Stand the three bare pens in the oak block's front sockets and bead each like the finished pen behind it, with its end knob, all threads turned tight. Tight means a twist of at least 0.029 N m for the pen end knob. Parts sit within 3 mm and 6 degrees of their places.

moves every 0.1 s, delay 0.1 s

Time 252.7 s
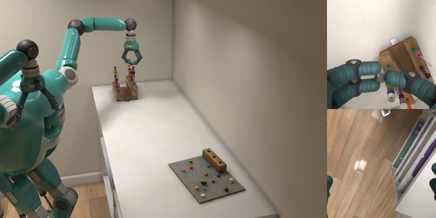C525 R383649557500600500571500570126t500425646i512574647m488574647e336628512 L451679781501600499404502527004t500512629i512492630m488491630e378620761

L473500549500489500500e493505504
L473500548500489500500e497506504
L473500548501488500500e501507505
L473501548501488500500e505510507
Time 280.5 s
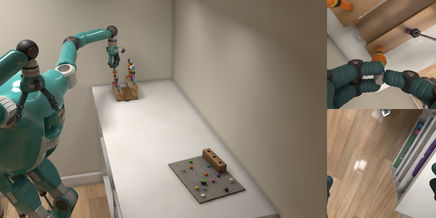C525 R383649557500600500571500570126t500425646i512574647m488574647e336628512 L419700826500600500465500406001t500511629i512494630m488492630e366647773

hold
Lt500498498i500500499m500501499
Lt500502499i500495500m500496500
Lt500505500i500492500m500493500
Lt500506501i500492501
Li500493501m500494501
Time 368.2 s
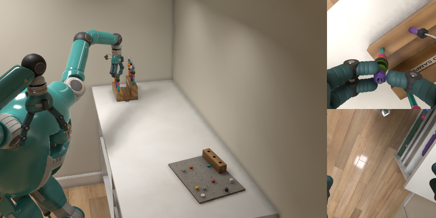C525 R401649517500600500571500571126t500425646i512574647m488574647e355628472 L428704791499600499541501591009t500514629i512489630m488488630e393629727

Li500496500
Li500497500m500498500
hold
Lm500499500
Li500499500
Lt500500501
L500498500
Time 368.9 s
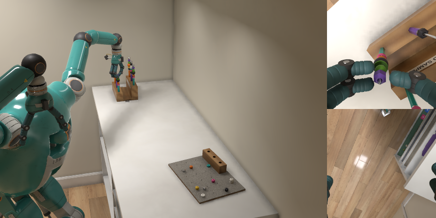C525 R401649517500600500571500571126t500425646i512574647m488574647e355628472 L428704791499600499541501591017t500518629i512484631m488484630e393629727

L500488500e497500499
L501478498e495496497
L509472489500503499500
L518471479501506499500i500501500
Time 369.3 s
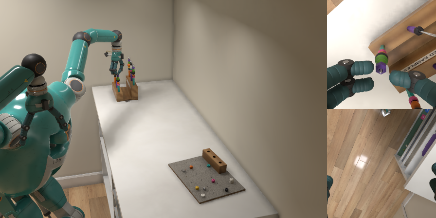C525 R401649517500600500571500571126t500425646i512574647m488574647e355628472 L429697790500600500541501591017t500518630i512483631m488484630e392628726

L526479468501509500500
L531489459500511500500
L531498454499513500500
L527503453499513500500
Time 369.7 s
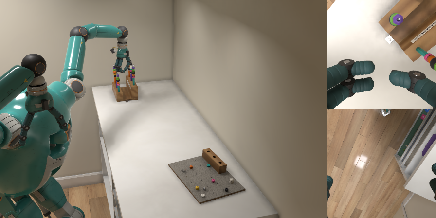C525 R401649517500600500571500571126t500425646i512574647m488574647e355628472 L441690775500600501554500584017t500518630i512484631m488484630e391620721

L524507451500512500500e491496496
L523509450500512500500e487505504
L523510450499512500500e493505505
L522510451499512500500e501501501
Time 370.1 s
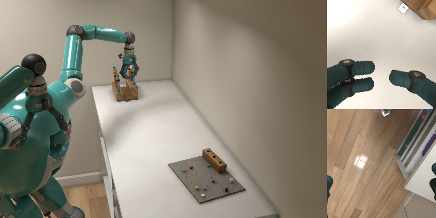C525 R401649517500600500571500571126t500425646i512574647m488574647e355628472 L452693753500600501570500572017t500518630i512484631m488484630e387618719

L522510451500513500500e506500499
L522510450500513500500
L522510450499512500500
L521511451499512500500
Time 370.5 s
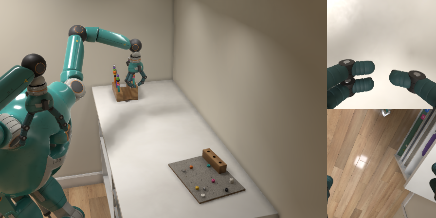C525 R401649517500600500571500571126t500425646i512574647m488574647e355628472 L462697731500600501582500557017t500518630i512484631m488484630e390618719

L522511451499512499500
L522510449499512500500
L522510450500512500500e529516508
L522510451500512500500
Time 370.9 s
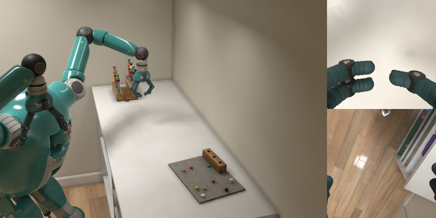C525 R401649517500600500571500571126t500425646i512574647m488574647e355628472 L471702709500600500591500541017t500518630i512484631m488484630e399621720

L522510450499513500500
L522511450499512500500
L522511450500512500500
L522511450500512500500
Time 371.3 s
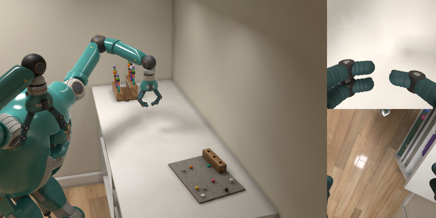C525 R401649517500600500571500571126t500425646i512574647m488574647e355628472 L481706687500600500597500523017t500518630i512484631m488484630e415632724

L521511451499512500500e552563494
L521511451499512500500e551556482
L522511449500512500500
L522511448500512500500
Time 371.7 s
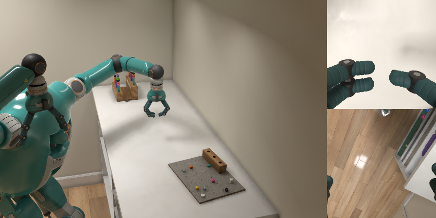C525 R401649517500600500571500571126t500425646i512574647m488574647e355628472 L491710665500600500600500504017t500518630i512484631m488484630e438658722

L521511449500513500500
L521511450500513500500e535519458
L521511450500512500500e530508458
L521510449500512500500
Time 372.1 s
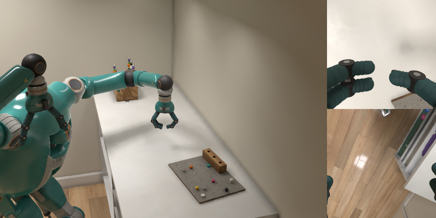C525 R401649517500600500571500571126t500425646i512574647m488574647e355628472 L501715643500600500599500485017t500518630i512484631m488484630e457672705

L521510450499512500500
L522511450499512499500
L522511450499513499500
L521511450500513500500
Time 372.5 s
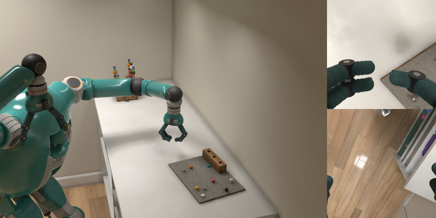C525 R401649517500600500571500571126t500425646i512574647m488574647e355628472 L511719621500600500594500467017t500518630i512484631m488484630e468675684

L521511450500512500500
L520511451499512499500
L518516457499511499500
L515521466500508499500
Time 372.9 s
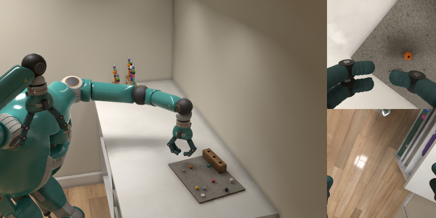C525 R401649517500600500571500571126t500425646i512574647m488574647e355628472 L520724599500600500587500450017t500518630i512484631m488484630e472676659

L509523480500505499500
L504520493
L501512499
hold
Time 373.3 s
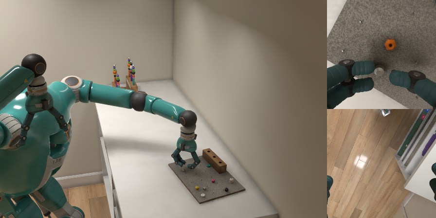C525 R401649517500600500571500571126t500425646i512574647m488574647e355628472 L523733592500600500583500444017t500518630i512484631m488484630e472678646

hold
L500500501
L500501500
L498505498
L496510495
